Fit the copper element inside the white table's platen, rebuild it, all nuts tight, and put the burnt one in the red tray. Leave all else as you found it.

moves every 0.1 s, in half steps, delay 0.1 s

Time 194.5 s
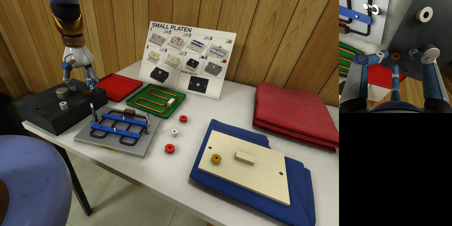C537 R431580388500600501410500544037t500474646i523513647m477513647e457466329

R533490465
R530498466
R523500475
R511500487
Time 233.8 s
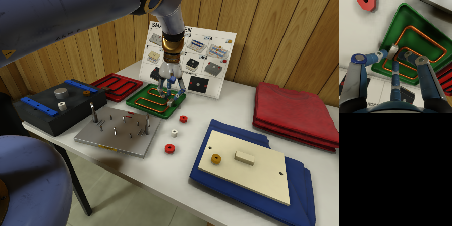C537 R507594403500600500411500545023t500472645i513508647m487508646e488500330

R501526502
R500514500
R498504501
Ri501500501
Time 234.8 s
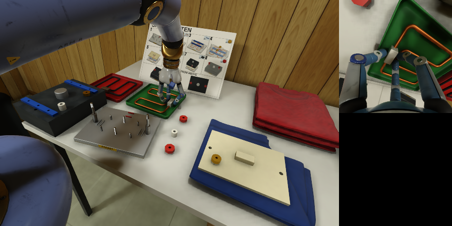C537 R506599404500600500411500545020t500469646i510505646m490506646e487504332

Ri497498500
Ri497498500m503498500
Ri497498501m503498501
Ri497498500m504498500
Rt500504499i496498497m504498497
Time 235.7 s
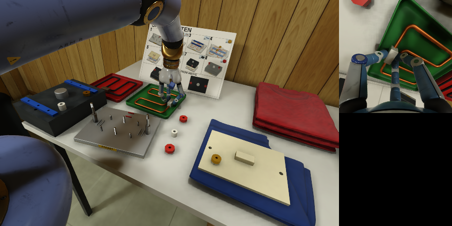C537 R507599404500600500411500545009t500473646i506502645m495502645e487504332

hold
R500480500t500519491
R500460500
R500454500
R499458498i475486480m525486480e505482493
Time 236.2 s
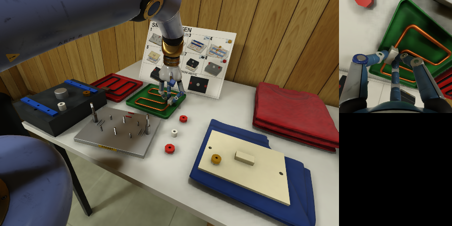C537 R507596404500600500411500545009t500474645i505503645m495503646e487501331

R499472498t500518492
R502486499
hold
hold
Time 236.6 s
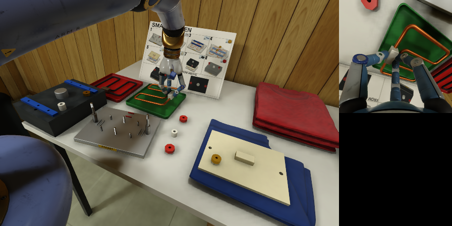C537 R507590404500600500411500545009t500475645i505503646m495503646e488498330

hold
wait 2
R499472498499480503500
R495444496499458503500
R482420487498438501500
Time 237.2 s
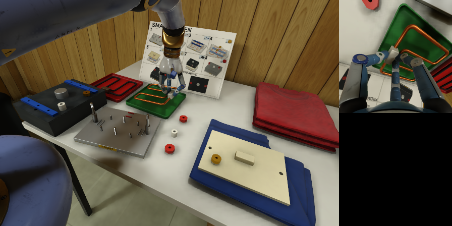C537 R507588404500600500408500540009t500475645i505503646m495503646e488497329

R466414475496424502500
R446434456496416505500
R426464440496414505500
R412486431496412505500e512448449
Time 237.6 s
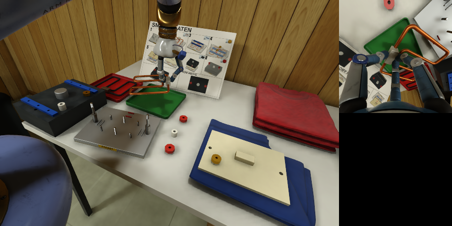C537 R500572399499600498401499488009t500475645i505503646m495503646e488485323

R409496430495412507500
R411502429496414509500
R415510432496414509500
R430532444497420508500
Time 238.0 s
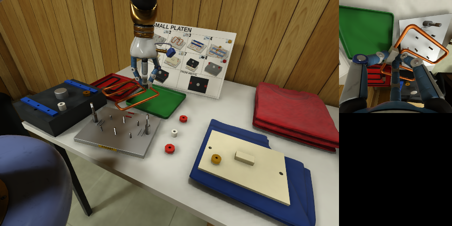C537 R481571384498600495428495430009t500475645i505503646m495503646e490475312

R450554461497430508500
R473556478497452506500
R489542492497474504500
R496522497499490503500
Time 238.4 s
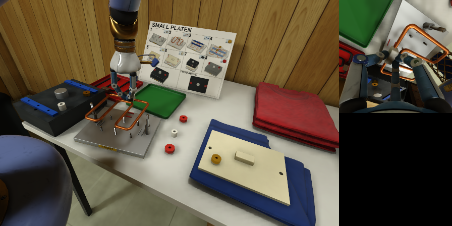C537 R470580375497600492471492405009t500475645i505503646m495503646e493477311

R500508500
R500502500500500500500
hold
hold
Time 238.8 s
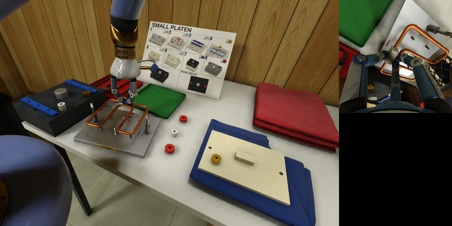C537 R469583374496600492476491403009t500475645i505503646m495503646e493479312

hold
hold
R500518500497500499500
R500536500496498500500e507530517
R500540500496498500500
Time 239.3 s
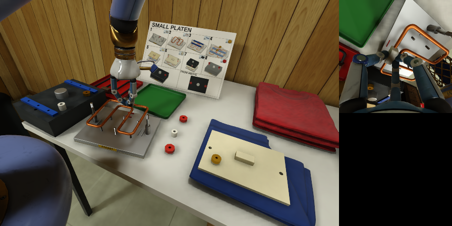C537 R469585374496600491476491403009t500475645i505503646m495503646e493480313

R500534500
R497524499
R500518500
R502516499
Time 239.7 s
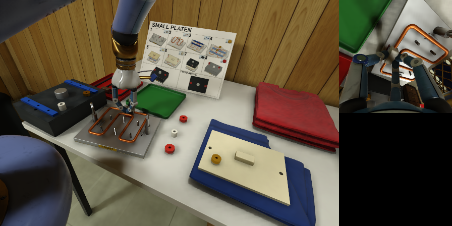C537 R469593374496599489477489403009t500475645i505503646m495503646e494486316

R500514500
hold
R500500500
hold
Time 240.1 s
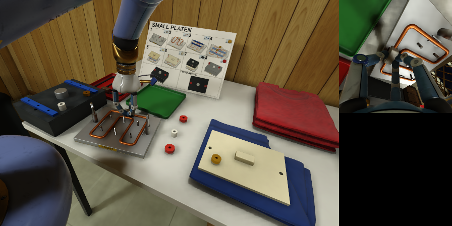C537 R469596374496599490477489403009t500475645i505503646m495503646e494487317

R500500500
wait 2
Rt500498499i491495493m509495493
Rt500492500i506503500m494503500
Rt500489500
Rt500491500i507504501m493504501
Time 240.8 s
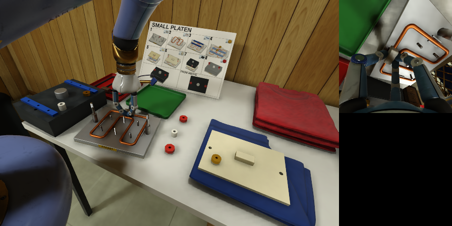C537 R469596374496599489477489403012t500472645i506503645m494503646e494487317

R500500500t500499500i506503501m494503501
Rt500504501i503502501
Rm498501500
hold
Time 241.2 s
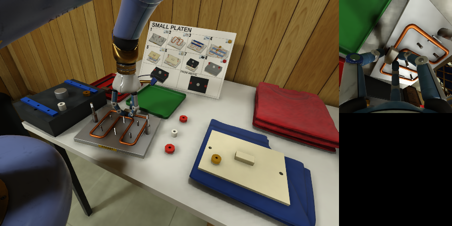C537 R469596374496599489477489403027t500466645i513507646m487507646e494487317

Rt500500501
hold
hold
R500476500
R497452499
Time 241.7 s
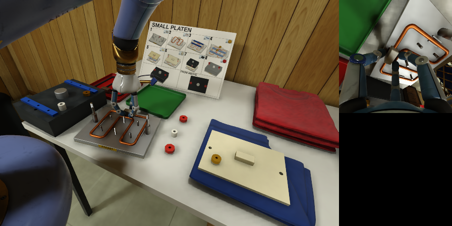C537 R469595374496599489477489403026t500468646i514508647m486508646e494487317

R483434498505500497500
R466432495510500497500
R444450493510500497500
R431478493510500497500e474468502
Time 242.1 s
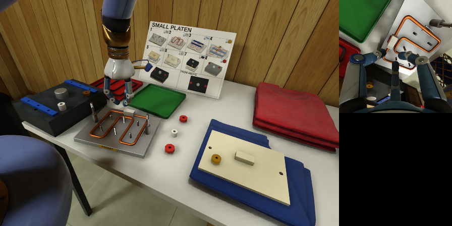C537 R464582374498600495476494403026t500468646i514508647m486508646e492478313

R437494497508500498500e478482509
R453498497504500500500e482488509
R474498498e489494506
R492500497500500500500e498498501
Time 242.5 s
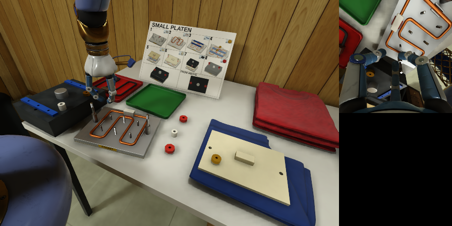C537 R452580373500600499476499403026t500468646i514508647m486508646e486472314

R500500500
hold
hold
hold
Rt500498501i503502501m497502501
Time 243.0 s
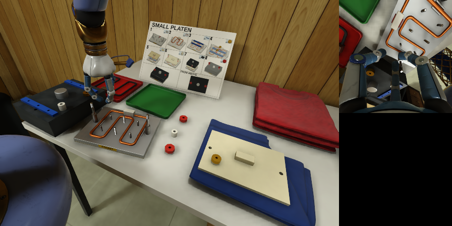C537 R452580373500600499476499403026t500468646i514508647m486508646e486472314

Rt500486504i516510505m484510506
Rt500470504i529517506m467520506
Rt500461501i547527501m458524503
Rt500465496i536521498m458524495
Rt500479496i531517494m471517494
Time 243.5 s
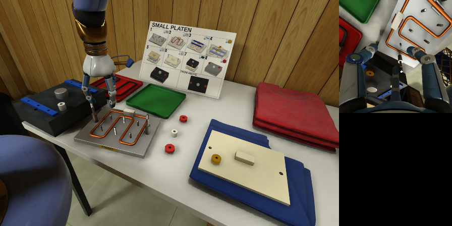C537 R452580373500600499476499403087t500440651i540524653m458524653e486472314

Rt500490497
Rm493504497
Ri503502498
Rt500499500
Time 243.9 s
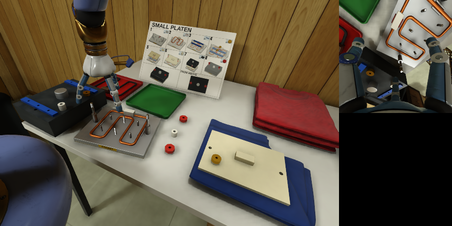C537 R452580373500600499476499403142t500419647i570540648m430541647e486472314

hold
R493492499500520500500t500509500i496498500m505497500
R481476499500556500500t500512500i491495500m510494500
R464472496502584499500t500511500i490494500m510494500
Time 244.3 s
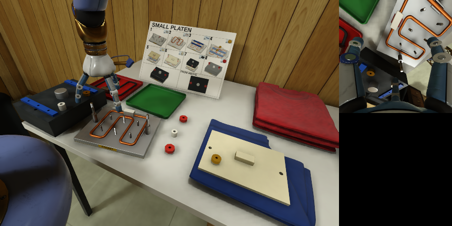C537 R451579373500600499465499406140t500423647i568539647m432539647e483469314

R450480495502600499500t500508500i491495500m509494500
R439490496501606502500t500506500i491495500m510494500
R437496497499608503500t500505500i491495500m510494500
R437498497501608502500t500505500i491495500m510495500e440478515
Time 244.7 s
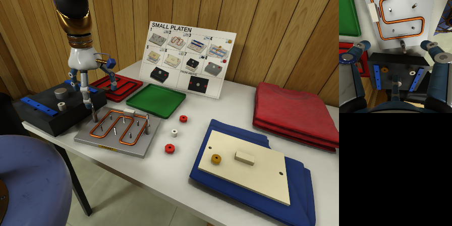C537 R442576372500600500416500446117t500433647i558533647m443533647e474462316

R438498494501608502500t500506500i491495500m510495500
R438498494501608502500t500507500i491494500m510494500
R437498497501608502500t500508500i490494500m510494500
R437500497499608503500t500508499i490494498m510494495
